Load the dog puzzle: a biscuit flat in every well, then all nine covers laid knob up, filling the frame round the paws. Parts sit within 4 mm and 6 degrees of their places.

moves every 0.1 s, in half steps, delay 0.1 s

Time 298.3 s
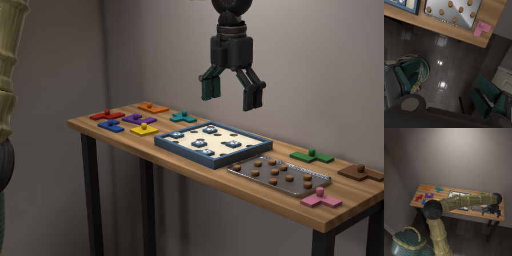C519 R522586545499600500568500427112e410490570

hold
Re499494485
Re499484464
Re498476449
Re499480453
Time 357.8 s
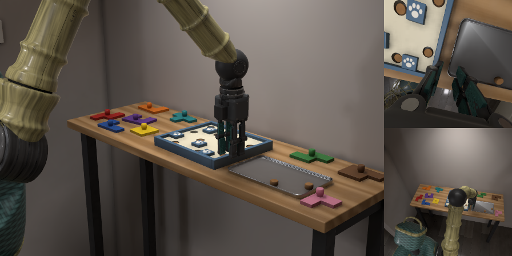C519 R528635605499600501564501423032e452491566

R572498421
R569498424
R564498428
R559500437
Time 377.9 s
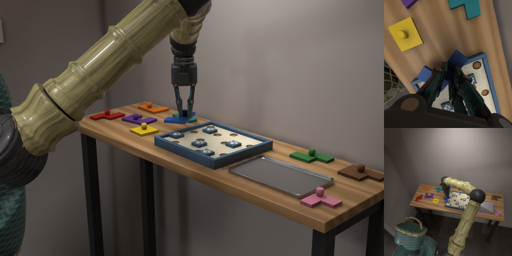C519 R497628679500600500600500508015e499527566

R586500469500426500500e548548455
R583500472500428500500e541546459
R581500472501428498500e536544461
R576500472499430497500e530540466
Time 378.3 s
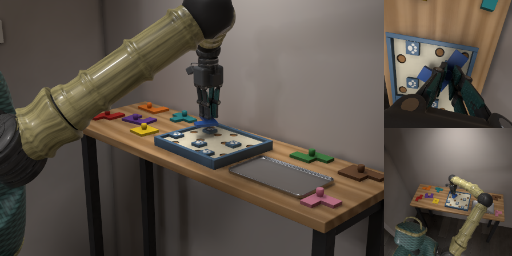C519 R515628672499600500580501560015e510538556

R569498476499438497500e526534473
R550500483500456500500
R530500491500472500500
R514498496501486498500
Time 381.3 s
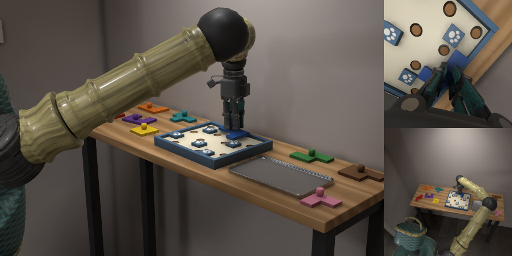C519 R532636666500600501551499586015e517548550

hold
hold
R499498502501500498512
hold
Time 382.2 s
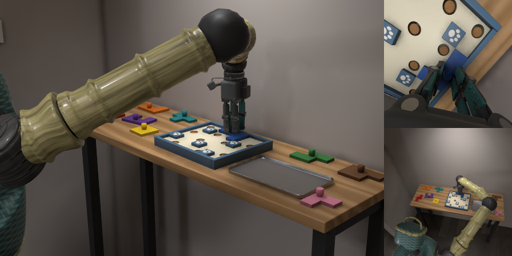C519 R533638667500600500551500586027e517549551

R498476499
R497478503
R492486512
R484496522500502500500
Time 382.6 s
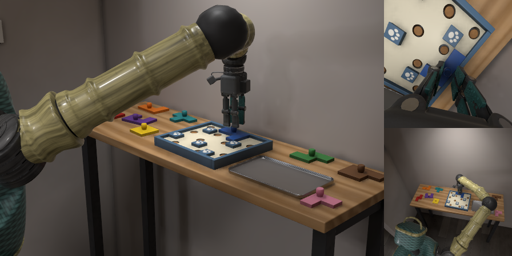C519 R532633667500600500551499586027e516547550

R469500544500506500500e491500541
R454500565500508500500e486500563
R444500581500508500500e476496579
R440498588500508500500e469494587
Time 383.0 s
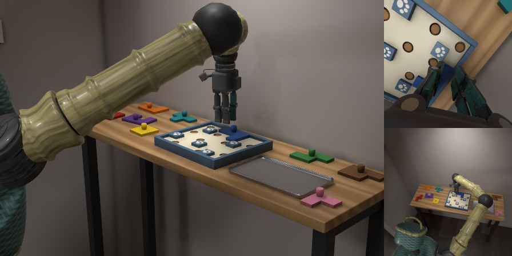C519 R525633678500600500555500584027e514546559

R435500590500510500500e466498590
R437500591500510500500e465502587
R437498591502510501500e461502586
R437500591503510499500e457504585
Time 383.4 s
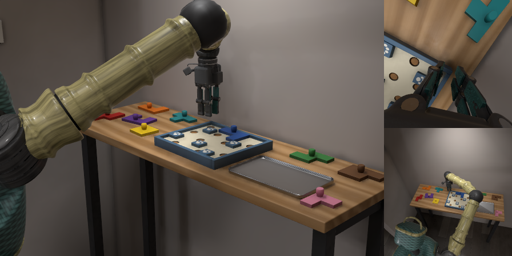C519 R512633698499600499561501579027e507546578

R437498589501510498500e456508582
R438500587500510500500
R441500584502510501500
R448500574503508499505
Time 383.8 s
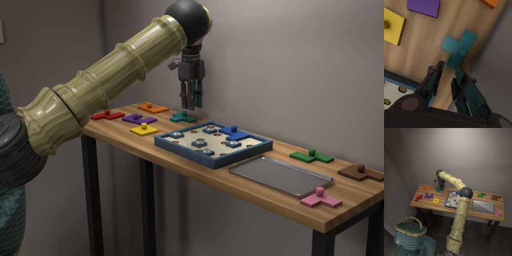C519 R498633717499600499567501574027e497548598

R462498551503506499500
R477500530e484512529
R491500514
R499500504
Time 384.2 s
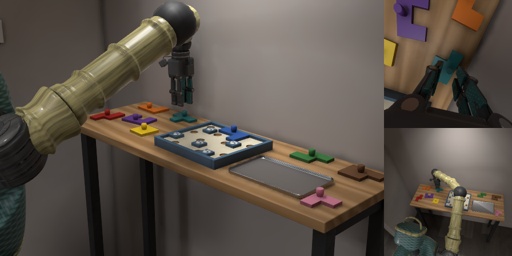C519 R491633727500600500569500572032e490550609

R498498499500500500500
hold
hold
hold
hold
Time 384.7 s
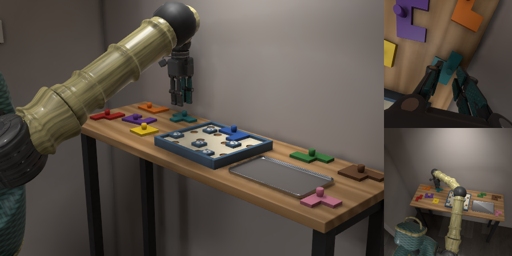C519 R491633727500600500569500572032e489550609

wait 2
R503498499
hold
R500500500
hold
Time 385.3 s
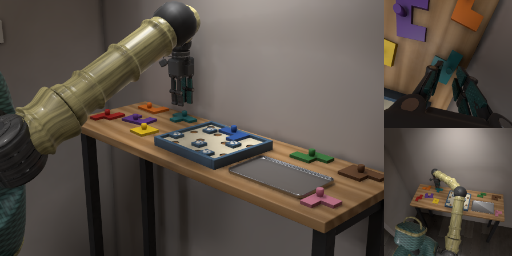C519 R491633727500600500569500572032e490550609

R500504500
R506526500
R513550500
R511550499
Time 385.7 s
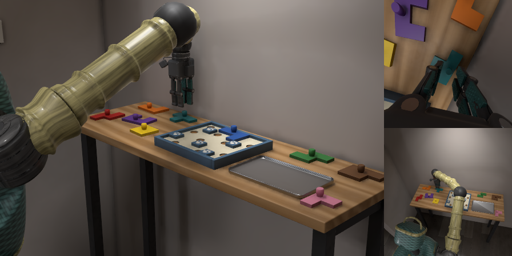C519 R492635727500600500569500572032e490551609

R503530499
R498510499
R498504499500500500480
R500504500
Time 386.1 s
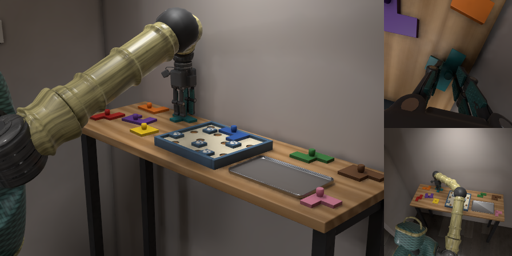C519 R493642727500600500570500572032e491554610

hold
R500500500501500498495
R500498500
R500490500500500500500
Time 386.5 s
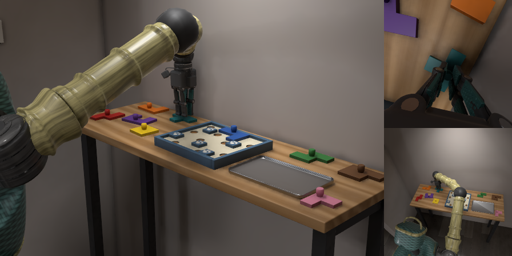C519 R493643727500600500570500572015e491554610

R500478500
R500458494500504500500e502486488
R503442484500508500500
R511444461500516500500
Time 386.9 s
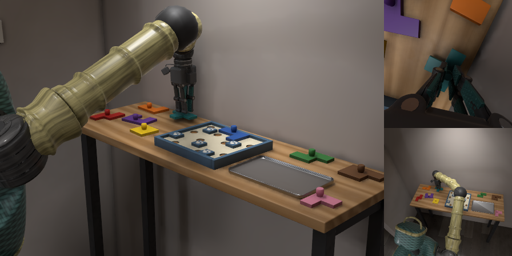C519 R493638727500600500570500571015e491552609

R517454434500526500500
R524472413499534502500
R529486398499540502500e534456408
R531496392499544502500e536462404
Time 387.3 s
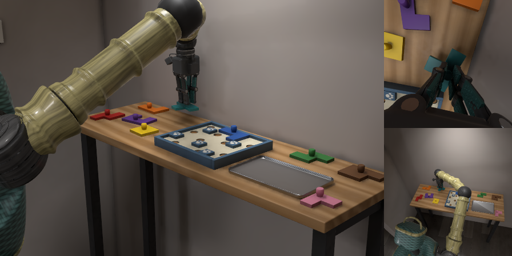C519 R497628714500600501582499557015e494542596

R532498390499544502500e529462404
R531498392497544501500e522464408
R531500392498544499500e517466409
R530500394498544499500e513470408
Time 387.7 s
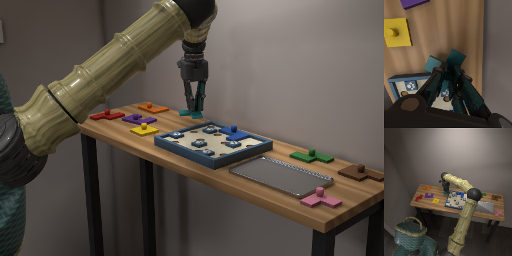C519 R503628690500600501596500528015e501533575

R530500394499544502500
R531500392499544502500
R531500392498544499500
R529498392498544499500e501480408
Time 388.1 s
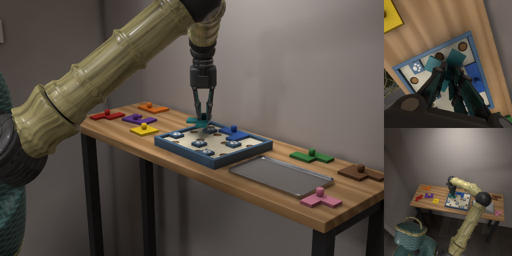C519 R510628667500600501600500495015e503527554

R530498394497544501500e502486404
R531500392499544502500e498488405
R530500394498544499500e493488407
R528498402498540499500
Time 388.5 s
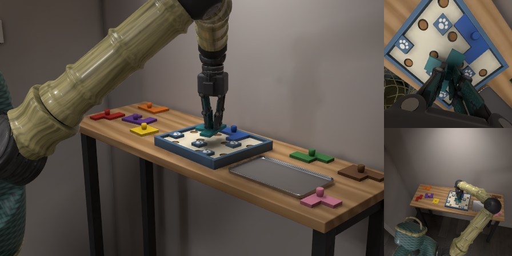C519 R517628644500600501593501462015e503523533

R525498411498536499500
R519500435498526499500
R511500459498516499500
R505498485497508501500
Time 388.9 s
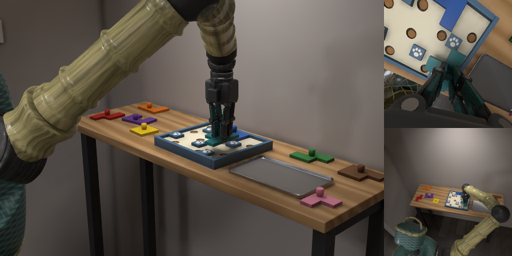C519 R522628625500600501580500440015e500522516

R501498496
hold
hold
R500514500e508508501
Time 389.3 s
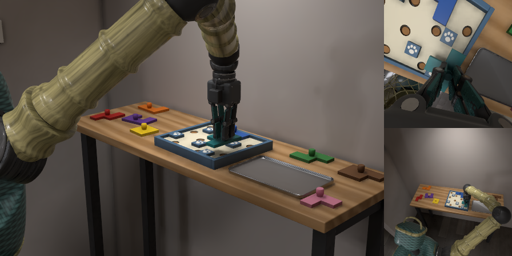C519 R522628623499600500578500437015e500521515

R500530500501498498500e511514504
R501532498
R500524500
R498516499
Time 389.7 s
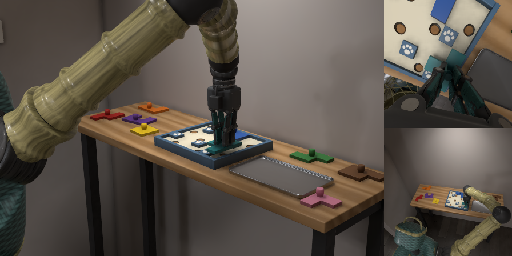C519 R523633623500600500578500438015e501523515

R497514501
R498514499
R499514497
hold
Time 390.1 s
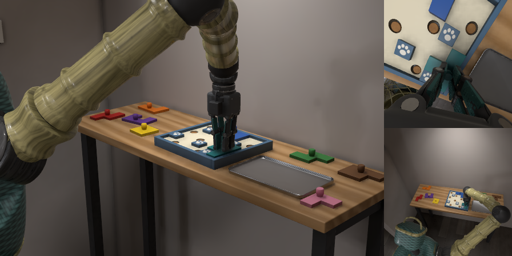C519 R522637622500600500578500438015e502524517

R500502500
hold
hold
R500502500500500500512
hold
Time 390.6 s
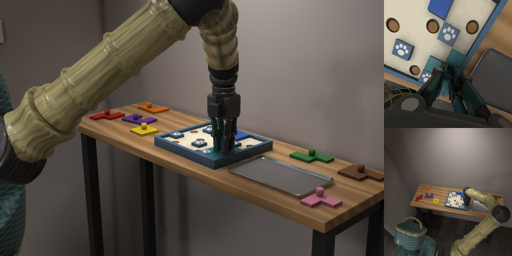C519 R522638622500600500578500437015e502524517

hold
hold
R498494499
R498486499
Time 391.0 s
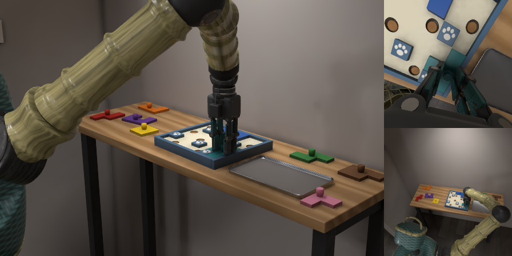C519 R522638622500600500578500437027e502524517

R498478499
R499474502
R504480499e501500492
R512490496e505506491
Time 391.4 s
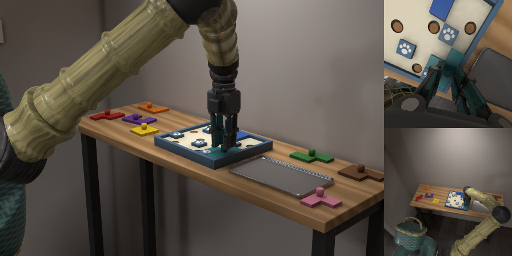C519 R522634622500600500578500437027e501523516

R530498491e508512490
R554500484500502500500e511518487
R577500477e516524482
R591500473500504500500e518528483
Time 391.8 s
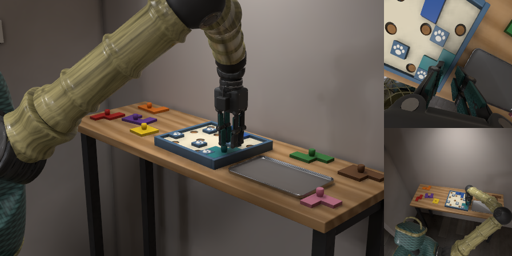C519 R529633620500600500578500437027e503525513

R600500470e520530485
R602500470498504499500e518528489
R600498470e517528493
R600498470501502498500e518526497
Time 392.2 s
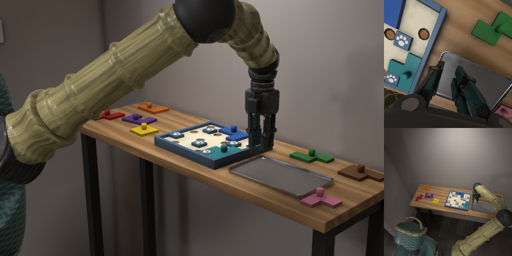C519 R550633614499600500576501435027e507532509

R600498470501504498500e517526499
R600498470e519526506
R600500470499502497500e519528513
R602500472499504497500e520528517
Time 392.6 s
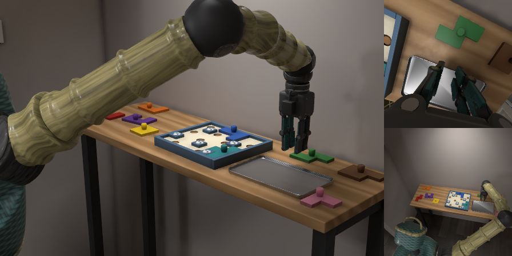C519 R572633607499600500575501433027e511538509

R602498472e520530521
R600498472501502498500e519528525
R596498470501504498500e520530530
R587498474e519528532
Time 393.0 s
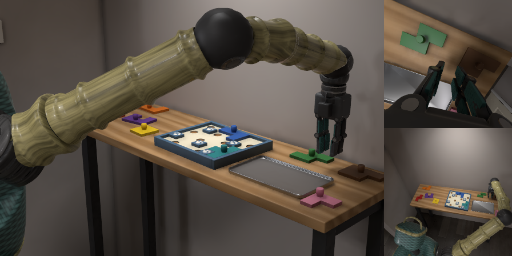C519 R595633600499600500573501432027e516545514

R569498481499502497505e516524528
R545498490
R523498495
hold
